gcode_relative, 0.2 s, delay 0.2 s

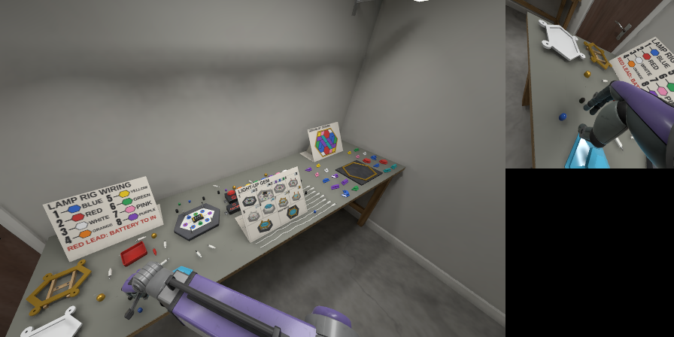R 382 524 926, 1 0 -100, 46 89 0, 27, tips 15 27 122, 24 68 123, 7 69 123, -8 31 78, -18 32 70. Base. Camera 41 154 1703, 80 -17 -57, -21 -98 0

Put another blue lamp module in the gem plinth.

G91 G1 X-3.0 Y1.2 Z-4.0 A0.0 B0.0 C0.6 S26.8
